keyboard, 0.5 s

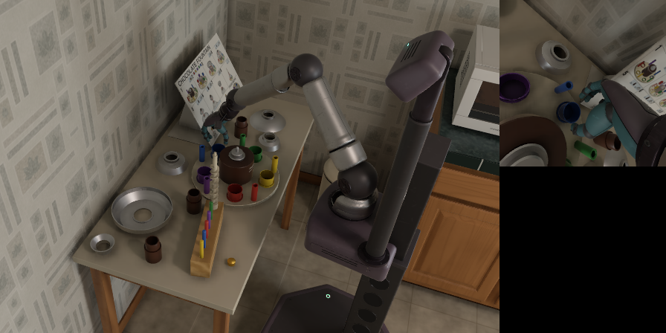R -36 1300 1578, 20 98 6, -88 15 46, 56, tips 15 11 124, 24 83 126, 7 82 125, -10 40 66, -22 39 60. Base. Camera 1398, 4 67 74, 100 -7 0

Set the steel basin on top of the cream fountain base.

> a30 r22 s35 k3 e16 j1 x27 thumb 0 3 0 index 0 -6 0 middle 0 -5 0
